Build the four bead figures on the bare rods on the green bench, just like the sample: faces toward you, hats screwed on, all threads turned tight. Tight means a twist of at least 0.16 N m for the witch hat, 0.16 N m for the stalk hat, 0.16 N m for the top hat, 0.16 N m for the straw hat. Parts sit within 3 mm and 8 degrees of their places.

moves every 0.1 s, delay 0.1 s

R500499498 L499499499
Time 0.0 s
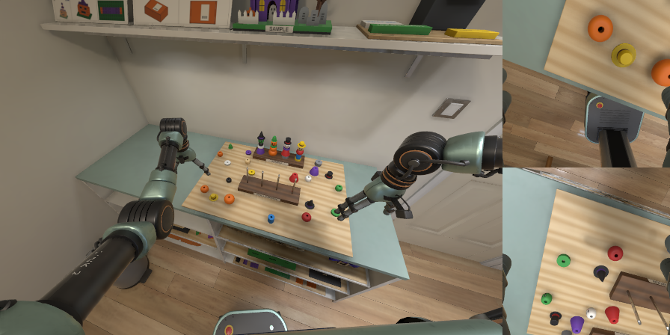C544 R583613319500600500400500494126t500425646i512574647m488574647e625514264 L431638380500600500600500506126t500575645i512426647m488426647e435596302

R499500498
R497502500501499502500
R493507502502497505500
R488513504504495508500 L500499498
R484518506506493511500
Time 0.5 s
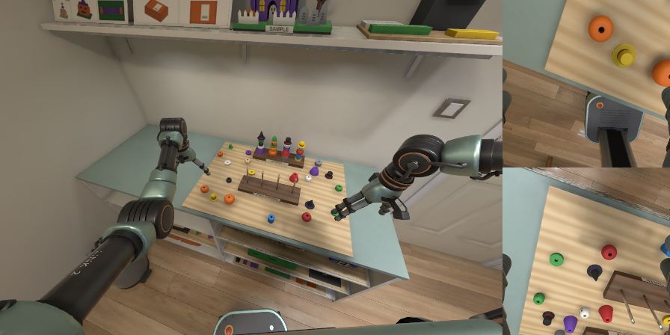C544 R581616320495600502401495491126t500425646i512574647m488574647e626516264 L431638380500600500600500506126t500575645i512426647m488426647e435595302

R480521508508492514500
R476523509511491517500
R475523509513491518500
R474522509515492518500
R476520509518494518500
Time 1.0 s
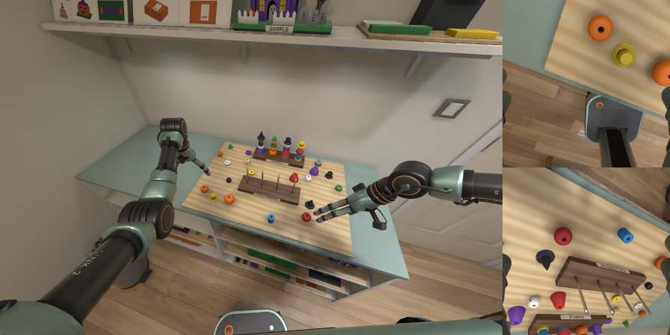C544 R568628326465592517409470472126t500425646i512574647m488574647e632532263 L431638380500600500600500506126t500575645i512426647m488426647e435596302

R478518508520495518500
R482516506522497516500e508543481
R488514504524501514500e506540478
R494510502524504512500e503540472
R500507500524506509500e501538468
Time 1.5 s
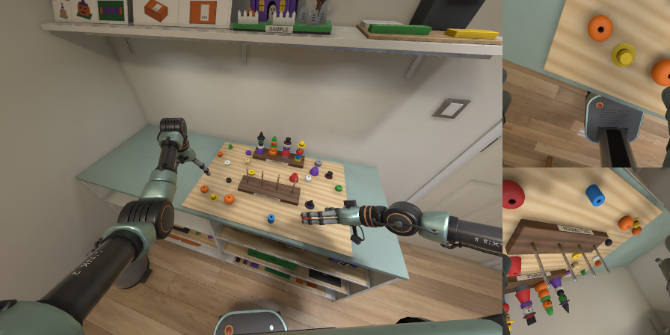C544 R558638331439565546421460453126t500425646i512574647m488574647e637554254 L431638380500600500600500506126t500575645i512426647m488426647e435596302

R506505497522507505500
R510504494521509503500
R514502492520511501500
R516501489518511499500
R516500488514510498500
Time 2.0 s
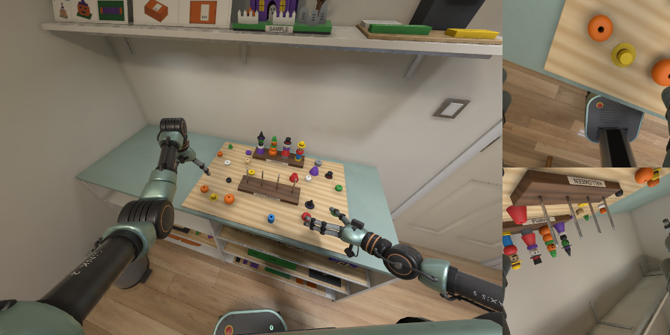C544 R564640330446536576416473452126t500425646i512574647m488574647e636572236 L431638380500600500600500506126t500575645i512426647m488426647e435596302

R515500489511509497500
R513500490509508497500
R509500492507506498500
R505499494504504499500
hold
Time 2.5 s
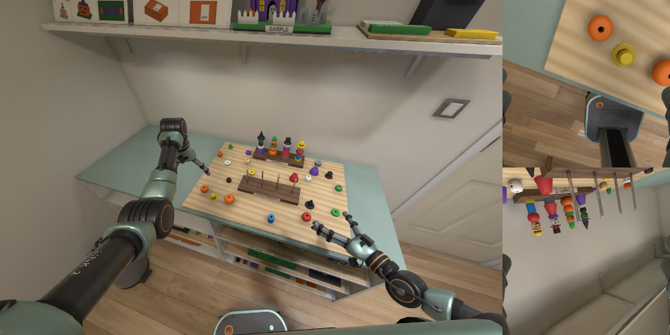C544 R571640325459523588409485461126t500425646i512574647m488574647e633577224 L431638380500600500600500506126t500575645i512426647m488426647e435595302

hold
hold
hold
hold
R499497498
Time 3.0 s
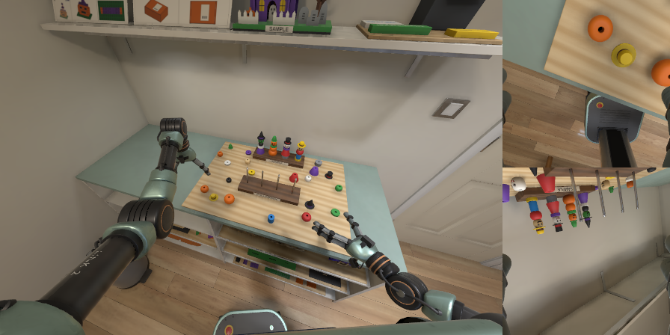C544 R571640325459523589409485462126t500425646i512574647m488574647e632578223 L431638380500600500600500506126t500575645i512426647m488426647e435595302

hold
R499498498
hold
hold
R500499501499504498500t500502500i500498500m500498500 L499511488
R501499502497507496500t500511500i500489500m500489500 L498524477
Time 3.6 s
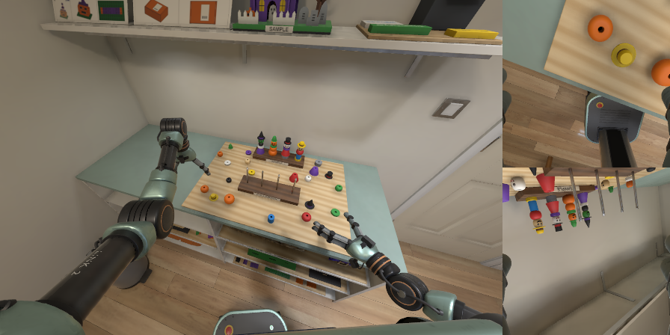C544 R571640325459523588409485462126t500425646i512574647m488574647e633576224 L431638380500600500600500506126t500575645i512426647m488426647e435595302

R499498501496508496500t500512500i500488500m500488500 L498534465
R498499501494508495500t500510499i500489499m500489499 L498538457
R497500500493507495500t500507499i500490499m500490499 L499538451
R495500499493506495500t500506500i500489500m500489500 L500535450
R494500499492505495500t500506500i500488500m500488500 L501534448
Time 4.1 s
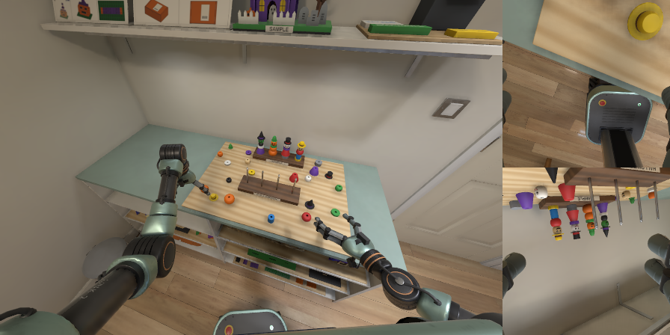C544 R571640326474533591403490476101t500439645i512558647m488558647e631581221 L431656362500600500600500506126t500575645i512426647m488426647e436616284

R492499500492503494500t500506500i500495500m500495500 L501532447
R492499502492501494500t500508500i500495500m500495500 L500530447
R490499503492500494500t500508500 L501529445
R490499506493499493500t500502501i500494500m500494500 L501528444
R488499508494497494500t500499500i500499500m500499500 L501526445
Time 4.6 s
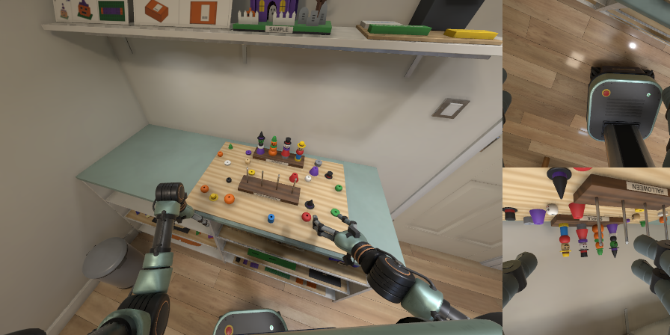C544 R568641328483548586402497482080t500450646i512547647m488547647e624592216 L432674333500600500600500506126t500575645i512426647m488426647e436631255

R487500510493496494500t500501500i500498500m500498500 L502526444
R487500513493496494500t500512499i500493500m500493500 L502526443
R488500516493496494500t500503500i500501500m500501500 L502524444
R488501518493496494500i500503500m500503500 L502523443
R486501519493496496500 L502521443
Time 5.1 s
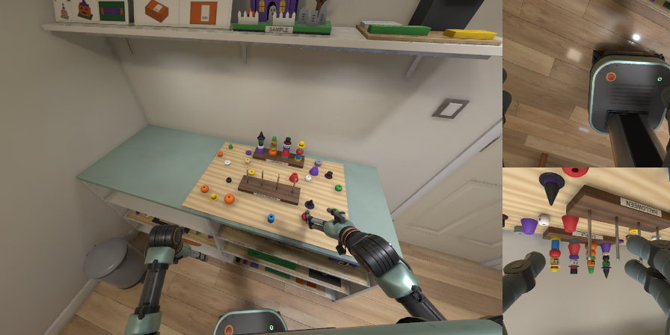C544 R561641334484560578403505477068t500456646i512542647m488542647e605614218 L433688303500600500600500506126t500575645i512426647m488426647e437633223

R485500520492497497500 L502520441
R484500519490498497500 L502518441
R482499518489498498500 L502516439500501500500
R481498515489499499500 L502513440
R480497513489500500500 L502510441
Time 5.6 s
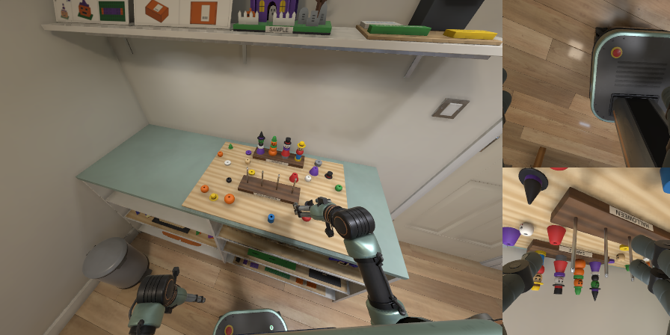C544 R553642345484573566405506470075t500453646i512546647m488546647e578631235 L435698271500600500600500506126t500575645i512426647m488426647e438622193

R480495510489500500500 L502506450
R482495507490500500500 L501503463
R488496504493500501500 L501501479
hold
L501499500
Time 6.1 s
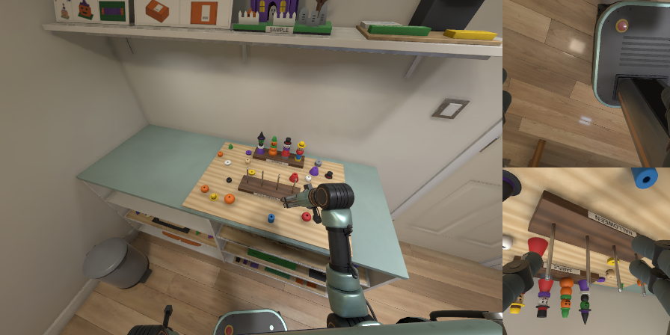C544 R544640350483584552405500469075t500453646i512546647m488546647e557633252 L436702248500600500600500505126t500575645i512426647m488426647e438609176

hold
hold
hold
hold
R501500500
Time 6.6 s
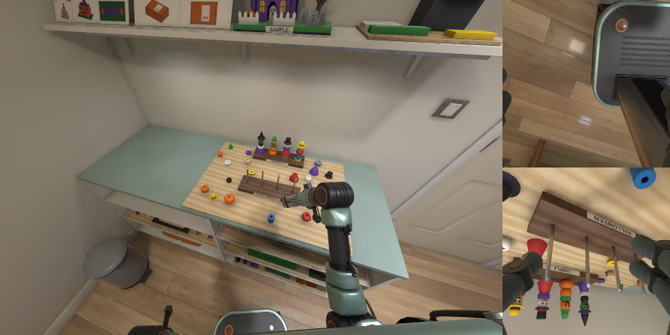C544 R543640349483584552405500469075t500453646i512546647m488546647e557633252 L436702248500600500600500505126t500575645i512426647m488426647e438609176

hold
hold
hold
B501499503
B503497512
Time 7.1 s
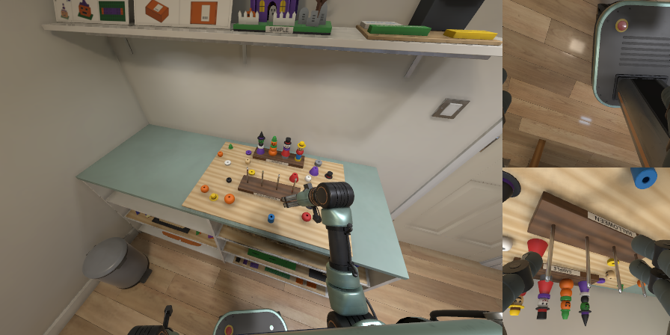C544 R544641350483584552405500469075t500453646i512546647m488546647e557633252 L436702248500600500600500505126t500575645i512426647m488426647e438609177

B507494526
B511491539
B514488551
B517486560
B519485567
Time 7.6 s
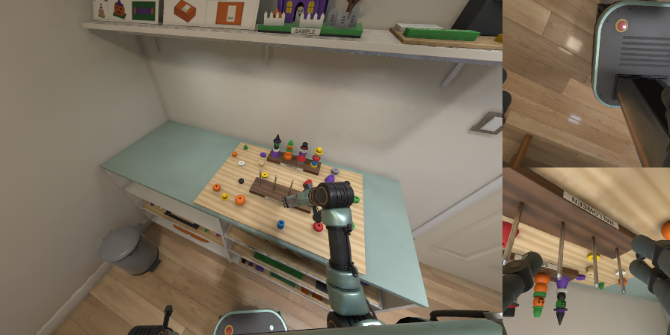C544 R544641350483584552405500469076t500453646i512546647m488546647e557633250 L436702248500600500600500505126t500575645i512426647m488426647e436609177

B520484573
B521483575
B521483575
B520484572
B518486566
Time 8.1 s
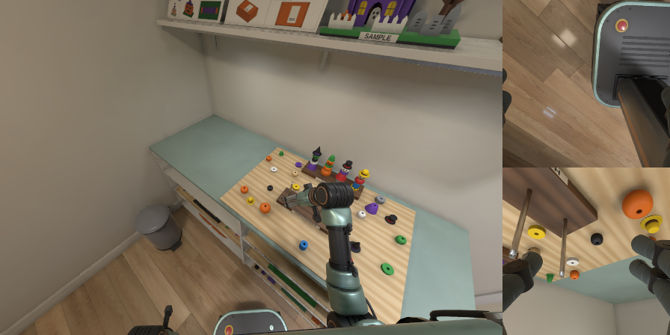C544 R544641350483584552405500469076t500453646i512546647m488546647e557633249 L436701248500600500600500505126t500575645i512426647m488426647e436609177

B516487559
B513489547
B510492536
B506495524
B502498510
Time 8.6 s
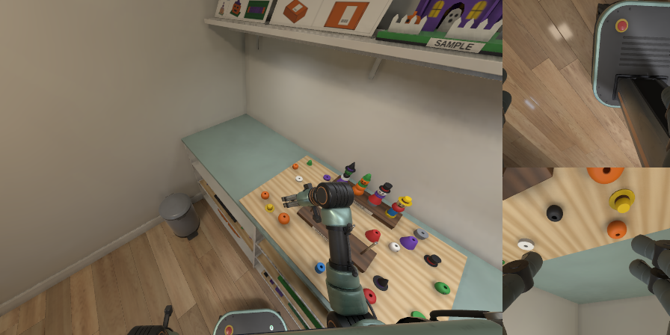C544 R543641349483584552405500469076t500453646i512546647m488546647e557633251 L436701248500600500600500505126t500575645i512426647m488426647e437609176

hold
hold
hold
hold
hold
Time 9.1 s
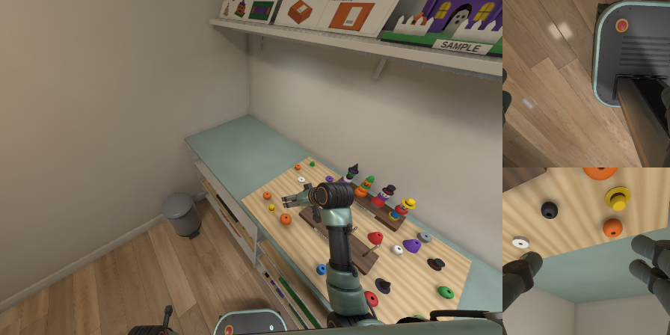C544 R544641350483584552405500469076t500453646i512546647m488546647e558633252 L436702248500600500600500505126t500575645i512426647m488426647e438609177

R497514500498499499500
R494530499496498499500
R491542498494497498500
R489550498493497497500
R490545499494497498500
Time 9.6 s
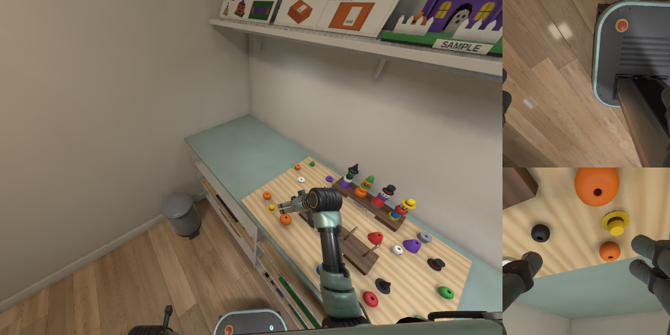C544 R541655349484588545406500466076t500453646i512546647m488546647e554633250 L436702248500600500600500505126t500575645i512426647m488426647e438609177

R493534499495498498500
R497517499
R499505499
hold
hold
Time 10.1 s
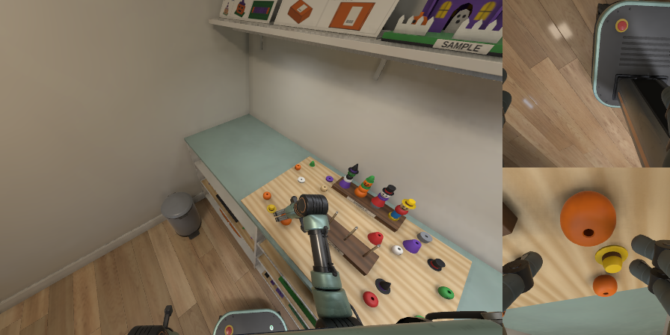C544 R538668349485591540407500464076t500453646i512546647m488546647e550633249 L436702248500600500600500505126t500575645i512426647m488426647e438609176

R500510496t500504500i500496500m500496500
R499521494t500512500i500488500m500488500
R500522495i500488500m500488500
R500517497t500511500i500488500m500488500
R501510499t500503499i500498500m500498500
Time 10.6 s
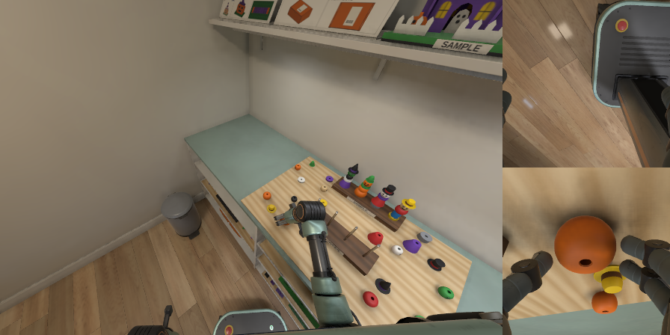C544 R538676347485591539407500464055t500463646i512535647m488535647e550633246 L436702248500600500600500505126t500575645i512426647m488426647e438609177

R500504500t500511498i500491499m500491499
Rt500520495i500485497m500485497
Rt500525492i500480495m500481495
Rt500520493i500481495m500487496
Rt500519495m500487497
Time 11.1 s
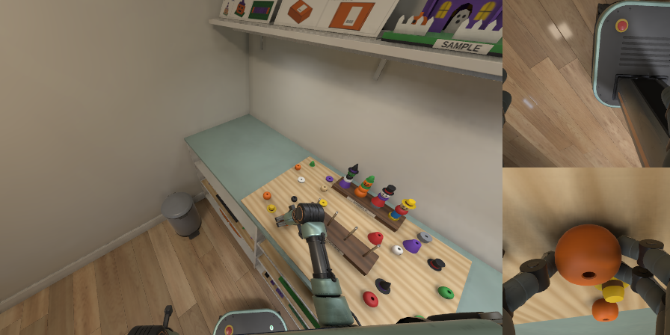C544 R538678347485591540407500464042t500471645i512532647m488528646e550633245 L436702248500600500600500505126t500575645i512426647m488426647e438609176

Rt500516496i500484497m500489498
Rt500515496m500490498
R500497500t500513497i500485497m500491498
R500484500t500512497i500486497m500492498
R502468499
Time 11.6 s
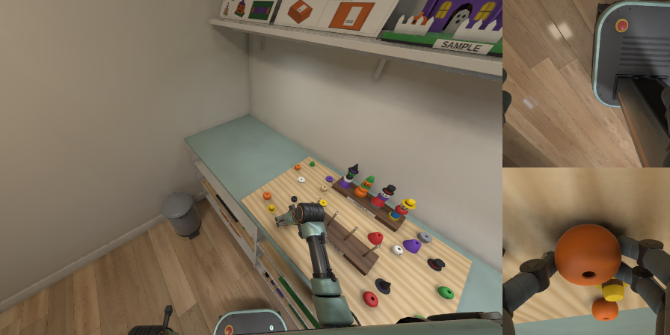C544 R538677347485591540407500464043t500470645i512532647m488528646e550633245 L436702248500600500600500505126t500575645i512426647m488426647e438609176

R507454498500504500500t500512497i500487497m500493498
R515447497500509500500m500493499
R529452494499515500500t500511498
R543462492499520500500
R553468491500522500500i500488498
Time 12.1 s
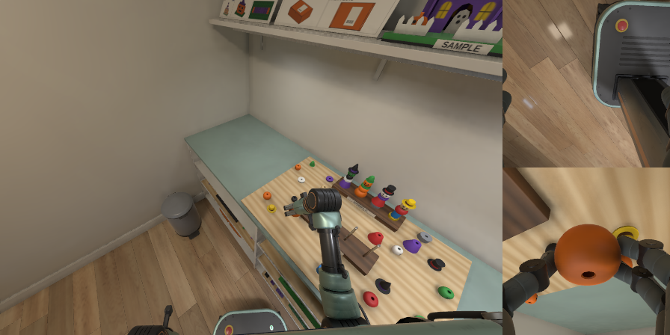C544 R548653345492591541402500480043t500469645i512532647m488528646e554633249 L436702248500600500600500505126t500575645i512426647m488426647e438609176

R555474490500522500500
R554476490500522500500t500511497i500489498m500495499
R551478490500521500500t500510498
R543486492500517500500i500490498m500496499
R534494493500512500500
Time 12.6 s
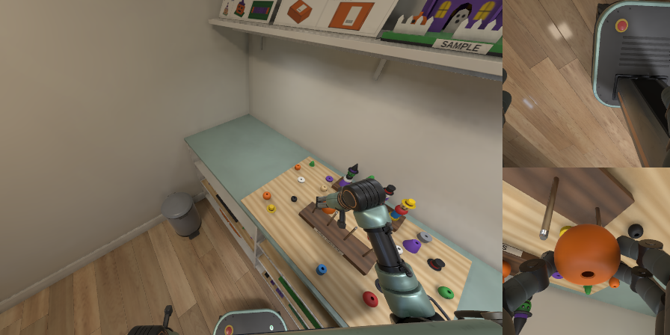C544 R576639341508590542402500519043t500469645i512531647m488528646e591626251 L436701248500600500600500505126t500575645i512426647m488426647e438609176

R520498496500507500500
hold
hold
hold
hold
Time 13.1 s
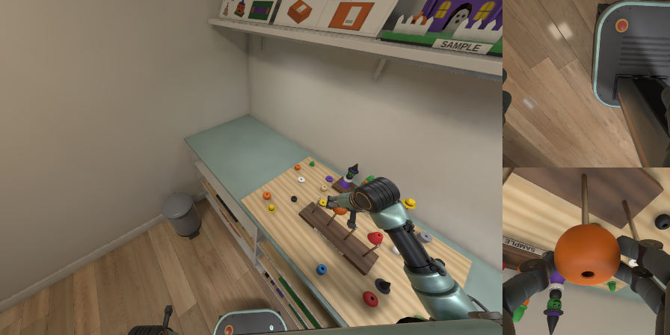C544 R583639340512591541404500528043t500469645i512532647m488528646e606617249 L436701248500600500600500505126t500575645i512426647m488426647e438609176

hold
R501503500
R502507500
R501508500
R500507500
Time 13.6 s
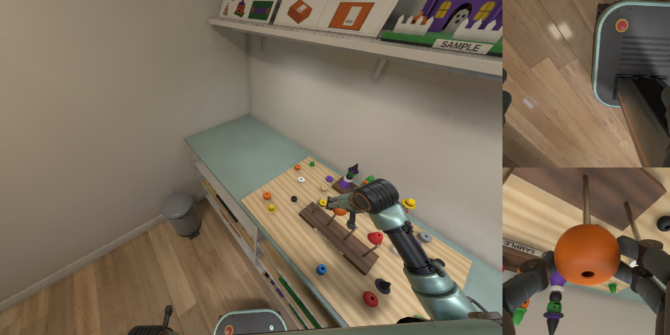C544 R584641340512591541404500528043t500469645i512532647m488528646e606617249 L436701248500600500600500505126t500575645i512426647m488426647e438609176

R499508500
R499511499
R499521499
R500531500
R500536499
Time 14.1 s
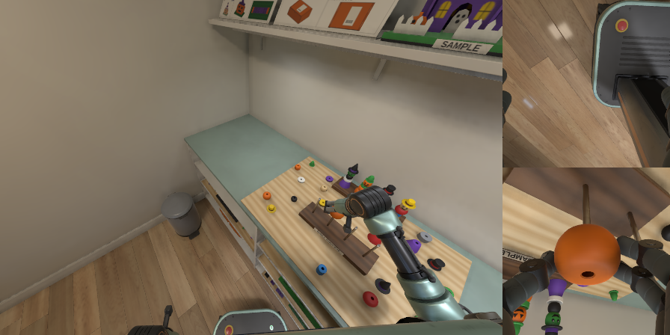C544 R584648340512591541404500528043t500469645i512532647m488528646e603620246 L436701248500600500600500505126t500575645i512426647m488426647e438609176

R500536499
R499536499
R499534500
R500525500
R500512500
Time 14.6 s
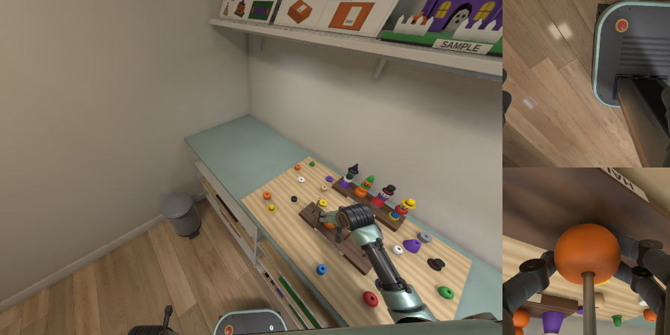C544 R584669340512591540404500528043t500469645i512532647m488528646e593626239 L436701248500600500600500505126t500575645i512426647m488426647e438609177

R499504499
hold
R500500499
hold
Rt500507499i500492499m500497500
R500499500t500502500i500497500m500499500
Rt500499500i500501500m500501500
R500498500t500498500i500502500m500502500
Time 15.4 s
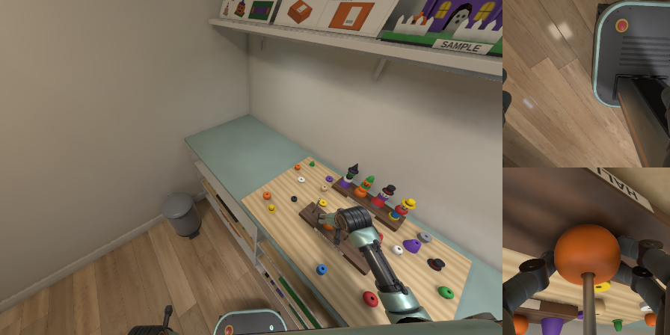C544 R584671340512591541404500528044t500469646i512532647m488528646e591627239 L436702248500600500600500505126t500575645i512426647m488426647e438609177

R500496500t500497500i500503500m500503500
R500485500t500496500i500504500m500504500
R500471500t500491500i500509500m500511500
R499457500i500507500
R498448501500499500500i500504500
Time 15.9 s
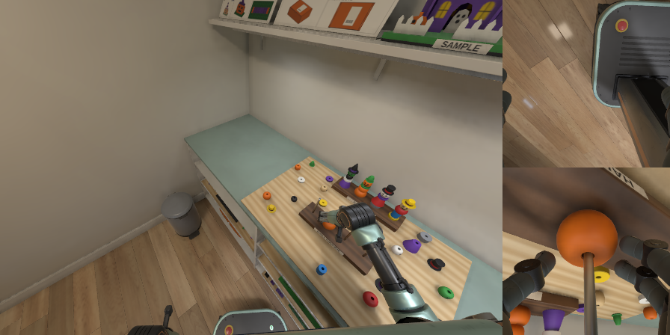C544 R584665340512590541404500528055t500463646i512537647m488534647e594625240 L436701248500600500600500505126t500575645i512426647m488426647e438609177

R491445505499494501500
R482450511498488501500
R470466519497483500500
R458481526496480500500
R452493530496479500500
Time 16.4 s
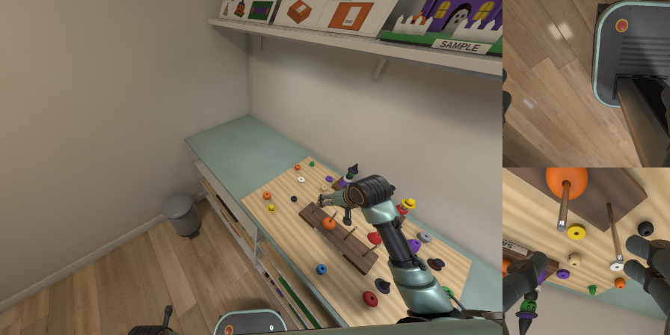C544 R576640345505591540401500512066t500458646i512541647m488541647e595623255 L435701248500600500600500505126t500575645i512426647m488426647e437609177

R452501530497479500500
R453508528498478500500
R454513528498478499500
R456519528497478499500
R458525527497479499500
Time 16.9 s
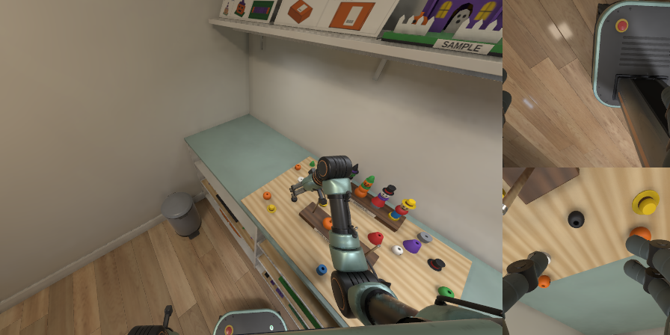C544 R550642360490594533404500472066t500458646i512541647m488541647e561627273 L436702248500600500600500505126t500575645i512426647m488426647e438609176

R461531525498479498500
R463534525498478498500
R465535524498478499500
R466535523499479499500
R472529519499483498500
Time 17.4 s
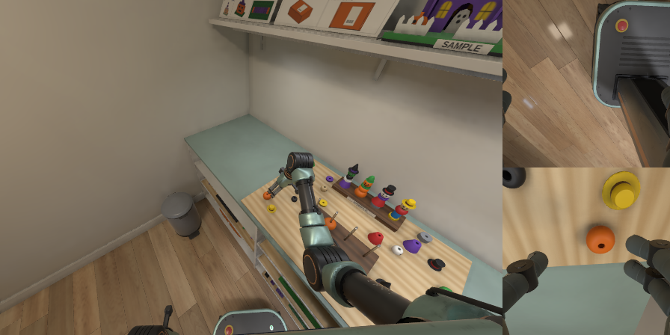C544 R530656373482596522421500439066t500458646i512541647m488541647e546620285 L436702248500600500600500505126t500575645i512426647m488426647e438609176

R479521514499487499500
R490510507
R497503501501498500500
R501499499
hold
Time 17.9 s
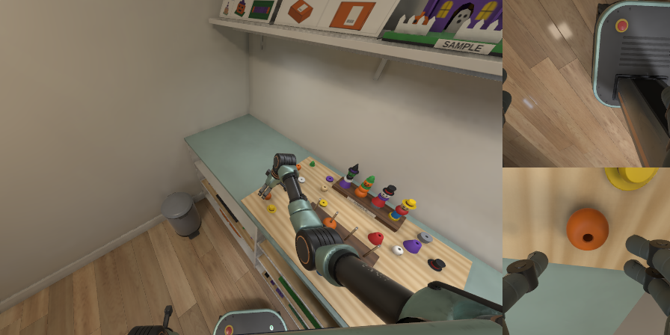C544 R519668381480597516438500422066t500458646i512541647m488541647e543613293 L436702248500600500600500505126t500575645i512426647m488426647e438609176

hold
hold
R501510498t500508500i500492500m500492500
R502520496t500512500i500488500m500488500
R502522497t500512500i500488500m500488500
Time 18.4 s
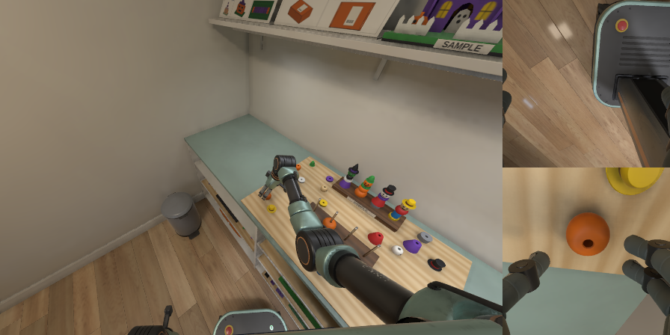C544 R519672380480597516438500422058t500462646i512538647m488537647e543614292 L436702248500600500600500505126t500575645i512426647m488426647e438609176

R501517499t500511500i500488500m500489500
R500509499t500507498i500494498m500495499
R500503499t500516495i500488497m500488497
Rt500519493i500485495m500487496
Ri500485496m500487497
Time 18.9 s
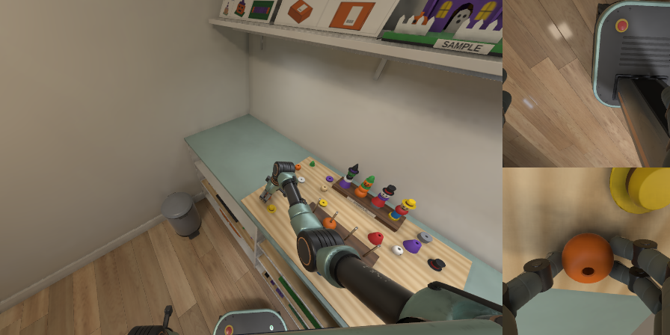C544 R519678380480597516438500422035t500474645i512527646m488525646e543614292 L436702248500600500600500505126t500575645i512426647m488426647e438609176

Rt500515496i500486497m500489498
Rt500511497i500489497m500492498
hold
Rt500511497i500490498m500493498
R501497498
R504487495
R507475490t500510497
R516469478500498500500
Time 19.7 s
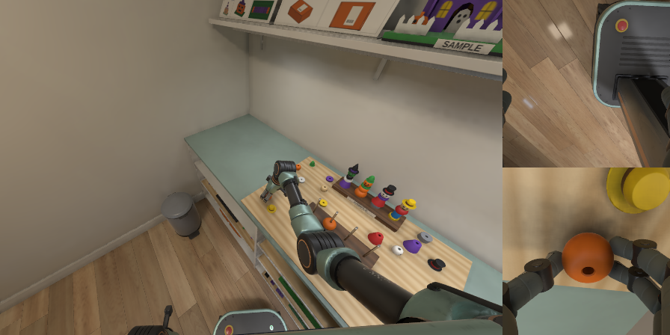C544 R520676379480597516438500422035t500474645i512527647m488525646e544615291 L436702248500600500600500505126t500575645i512426647m488426647e438609176

R524469467500496500500t500512497i500489497m500492498
R528469461500496500500t500513496i500488497m500491498
R530468458500496500500t500515495i500487496m500490497
R532469459499495500500
R535470460499495500500
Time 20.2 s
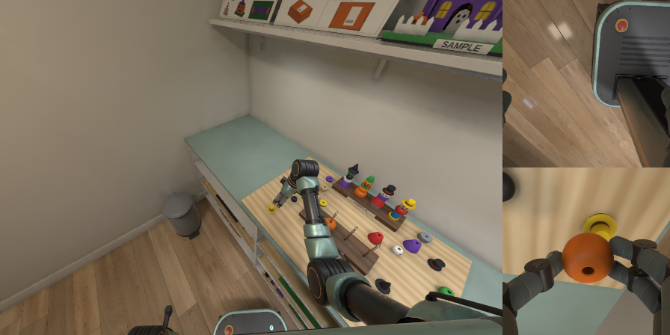C544 R533658360479596516443501418034t500474645i512526646m488524646e549625277 L436702248500600500600500505126t500575645i512426647m488426647e438609176

R541472464499495500500i500487497
R546476470499496500500
R552479476499496500500
R555483482499495500500
R557485487500495500500t500513496i500488497m500491498
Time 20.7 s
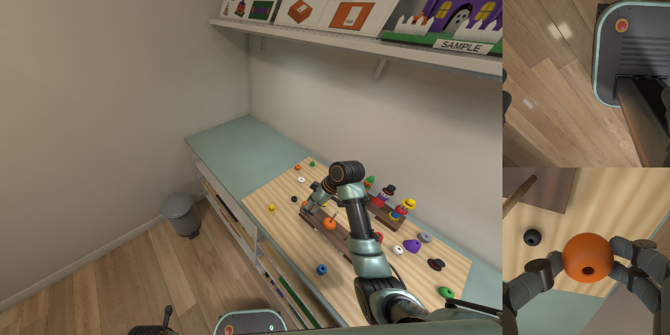C544 R558645344478597513449500414034t500474645i512526646m488524646e577627268 L436702248500600500600500505126t500575645i512426647m488426647e438609176

R557487488500496500500t500510498i500491498m500494499
R548489490500497501500
R537491493500497501500
R522494496t500510497
hold
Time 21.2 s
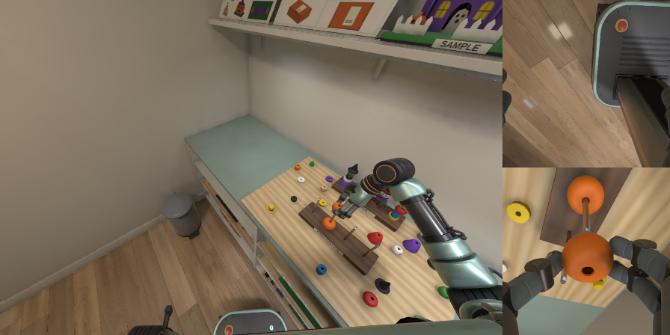C544 R583639340477596512455500410035t500474645i512527646m488525646e615607260 L435701248500600500600500505126t500575645i512426647m488426647e437609177

Rt500509497i500492498m500495498
hold
hold
Rm500494499
R500500499t500510497i500491498m500493499
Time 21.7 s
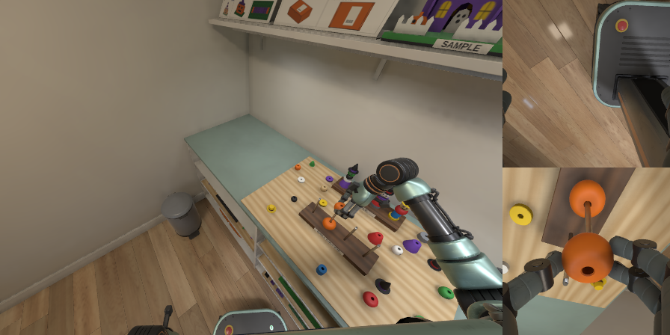C544 R584639340476596512456500410035t500474645i512527646m488525646e617605259 L436701248500600500600500505126t500575645i512426647m488426647e438609176

R499503498
R499507498
R499508499
R499508499
R499508499
